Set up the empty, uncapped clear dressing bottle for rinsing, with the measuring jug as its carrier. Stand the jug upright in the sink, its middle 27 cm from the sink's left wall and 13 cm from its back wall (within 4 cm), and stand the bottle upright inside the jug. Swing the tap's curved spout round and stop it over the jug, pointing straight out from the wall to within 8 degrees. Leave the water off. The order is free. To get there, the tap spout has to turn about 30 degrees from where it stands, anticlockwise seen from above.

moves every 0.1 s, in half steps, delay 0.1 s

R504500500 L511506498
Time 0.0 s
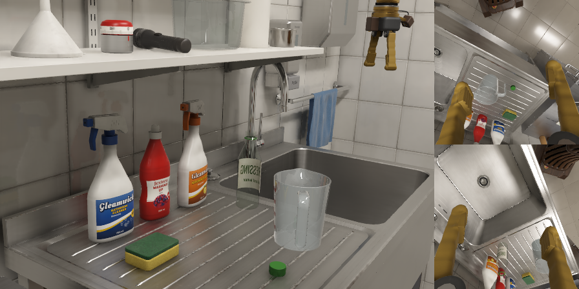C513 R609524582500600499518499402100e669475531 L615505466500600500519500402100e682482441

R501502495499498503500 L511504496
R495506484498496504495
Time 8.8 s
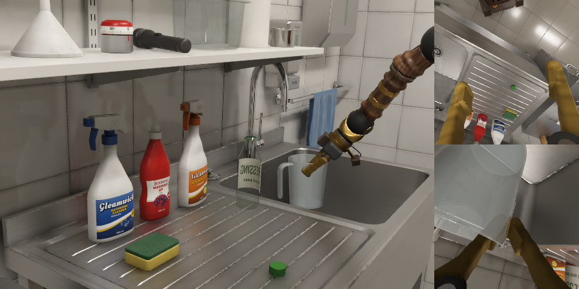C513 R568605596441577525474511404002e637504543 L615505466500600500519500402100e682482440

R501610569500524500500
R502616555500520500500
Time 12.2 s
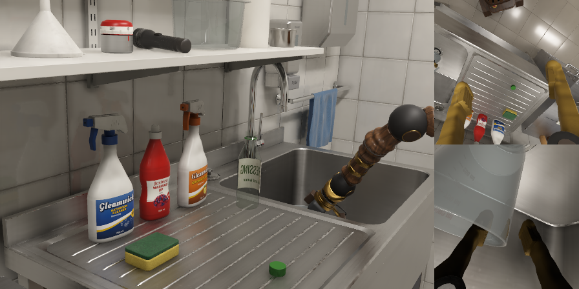C513 R566652611446577535458511410043e625552549 L615505466500600500519500402100e682482440

hold
hold
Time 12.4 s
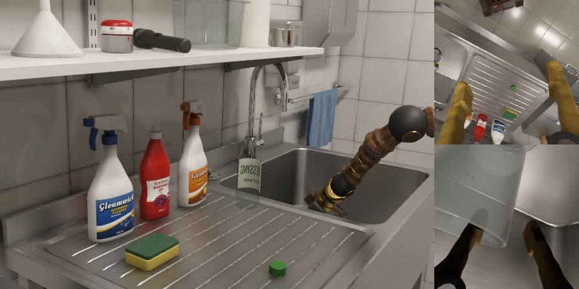C513 R566652611446576536457512410051e625553549 L615505466500600500519500402100e682482440

R509494495
R512484493
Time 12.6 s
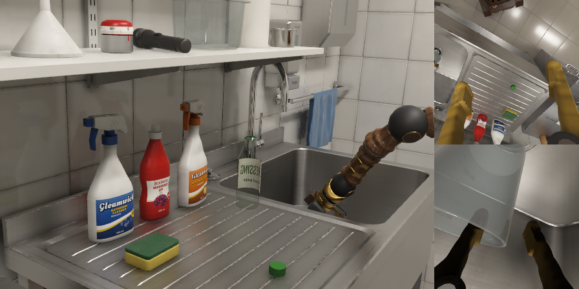C513 R566652611446576536457512410051e625553548 L615505466500600500519500402100e682482440

R521460488
R529438483
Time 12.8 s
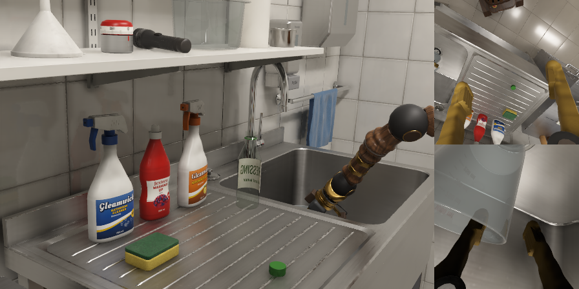C513 R567651610446576535458512410051e625552548 L615505466500600500519500402100e682482440

R534412475500498500500
R534396466499496503500e504410472
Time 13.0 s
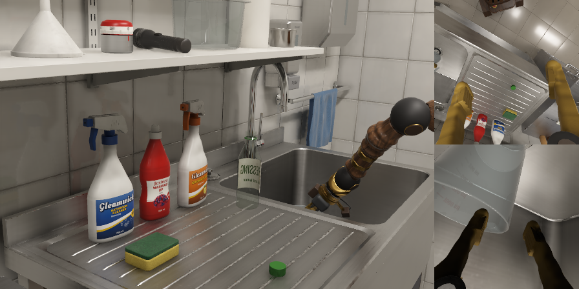C513 R569647609446576536457512410051e625548545 L615505466500600500519500402100e682482440

R522384459499492505500
R507380452497490511500
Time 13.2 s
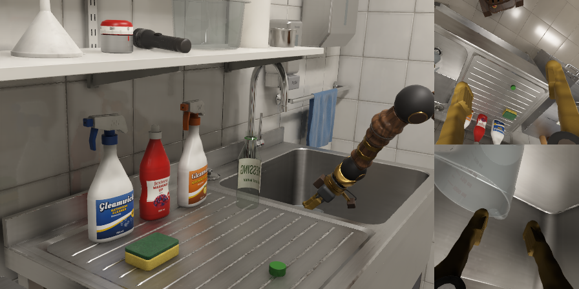C513 R572636606445576535459511410051e625539541 L615505466500600500519500402100e682482440

R493380448496486514500
R485380446496484514500e526414478
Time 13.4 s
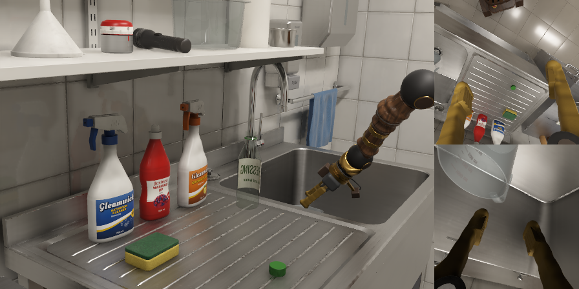C513 R572625602441574532461509408051e626530538 L615505466500600500519500402100e682482440

R484382445496484514500e531416482
R482382441497484515500e534420480
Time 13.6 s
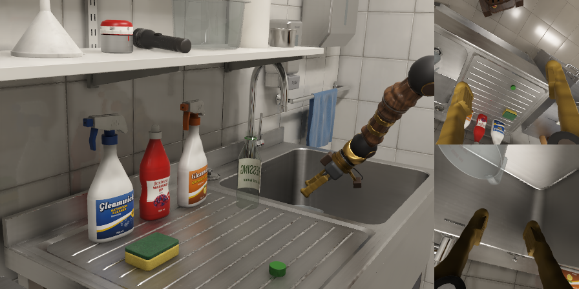C513 R570615597436572529465507406051e629522535 L615505466500600500519500402100e682482440

R480384438497484515500e537430476
R477388433497482515503e537438476
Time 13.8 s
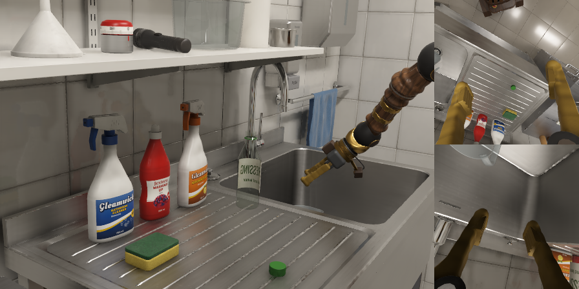C513 R568605592432569525469505405051e633513533 L615505466500600500519500402100e682482440

R474394427497482515500
R471398422496482514506
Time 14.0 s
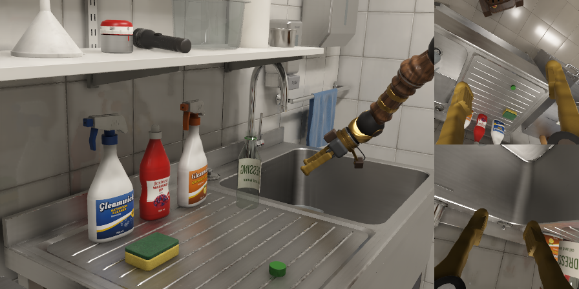C513 R566595586428566521474503403053e637506530 L615505466500600500519500402100e682482440

R468406414498482513500
R465412409500484512504
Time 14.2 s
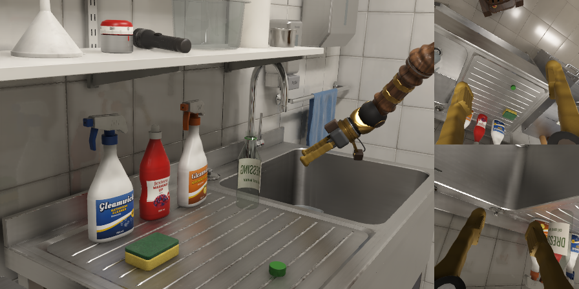C513 R564588581425563518478501402057e641500527 L615505466500600500519500402100e682482440

R461422402500484512500e526480469
R458430397500482512503
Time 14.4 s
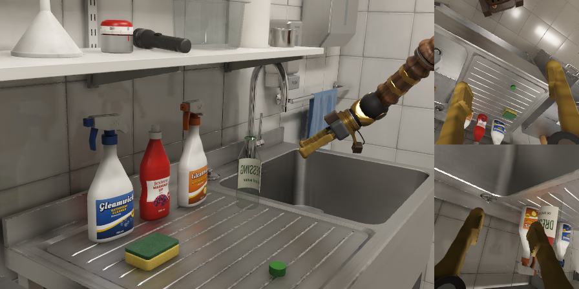C513 R560579571421560513484500401061e645496523 L615505466500600500519500402100e682482440

R453438396499484510500
R446444397501484509500
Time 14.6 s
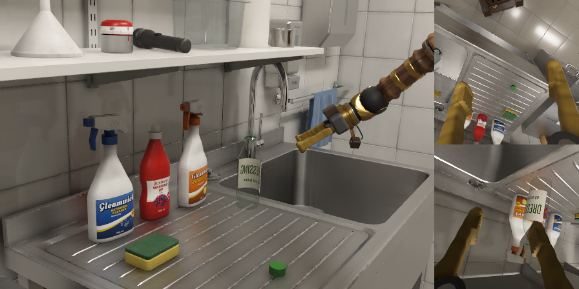C513 R556573562419557509489500401064e649493520 L615505466500600500519500402100e682482440

R436452410501486509500
R427464431501488506500
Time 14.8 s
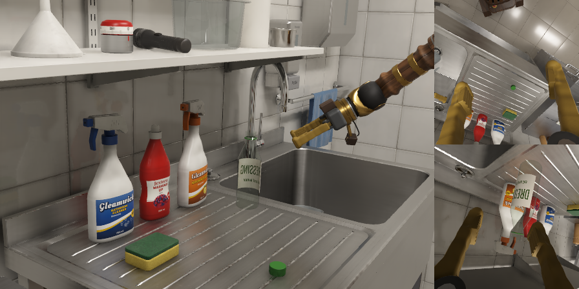C513 R550568553417555505493500400064e651492517 L615505466500600500519500402100e682482440

R432478459e457526546
R448490482498496501503
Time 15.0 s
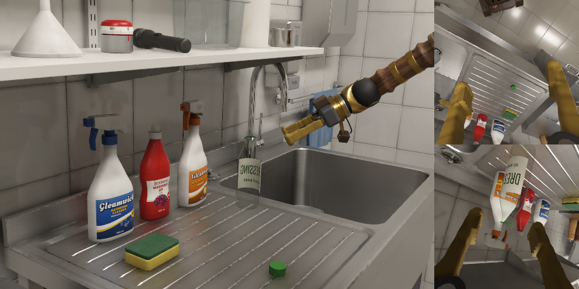C513 R544565547416554503497500400064e651493516 L615505465500600500519500402100e682482440

R471498494
R490500499500500500500
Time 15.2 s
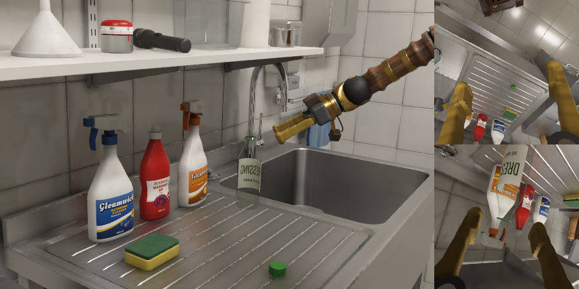C513 R539564546416554502497500400067e649493520 L615505466500600500519500402100e682482440

hold
hold
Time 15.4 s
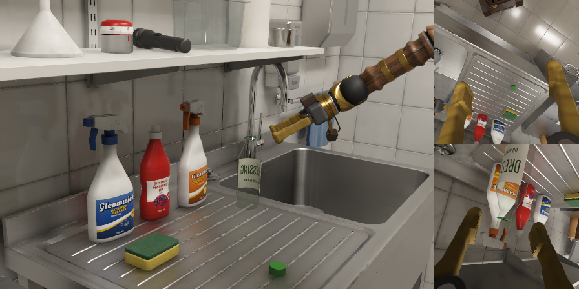C513 R537564546416554502497500400067e648493521 L615505466500600500519500402100e682482440

hold
hold
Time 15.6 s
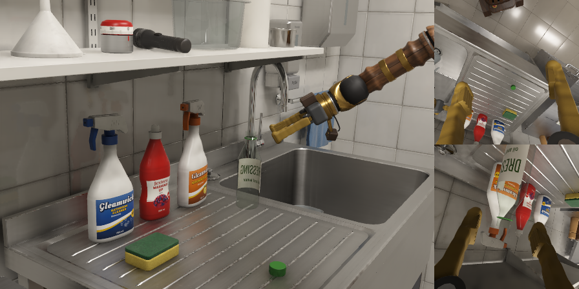C513 R537564546416554503497500400067e648494521 L615505466500600500519500402100e682482440

hold
hold
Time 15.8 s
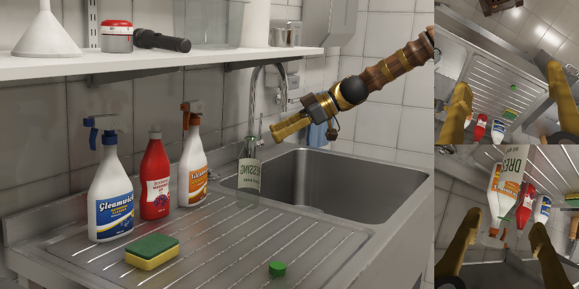C513 R537564546416554503497500400067e648494521 L615505466500600500519500402100e682482440

hold
R508504498
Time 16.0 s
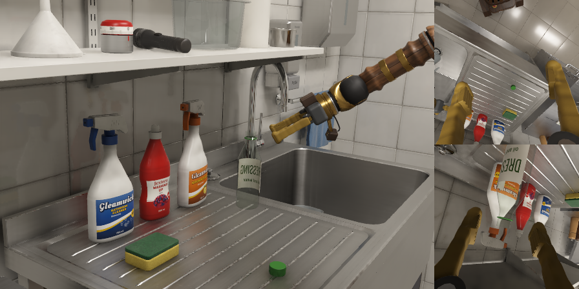C513 R537564546416554503497500400067e648494521 L615505466500600500519500402100e682482440

hold
R507504496
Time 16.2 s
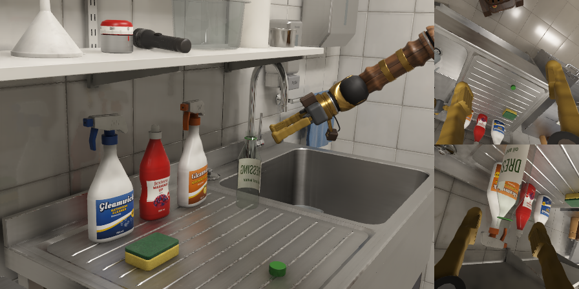C513 R537564546416554503497500400067e648494521 L615505466500600500519500402100e682482440

hold
hold
